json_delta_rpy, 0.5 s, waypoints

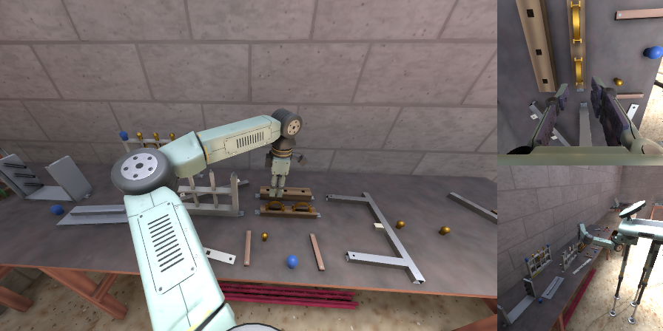R 705 -61 147, 1 2 -100, -100 3 -1, 38. Base. Head 4 35. Camera 244 6 559, 82 6 -57, 7 -100 0

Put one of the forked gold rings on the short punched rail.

{"arm": {"position": {"x": 4.4, "y": -6.0, "z": -31.6}, "rotation": {"roll": -1.1, "pitch": 0.5, "yaw": 2.2}}, "base": {"forward": 0.1, "left": -0.2, "turn_left": 0.0}}
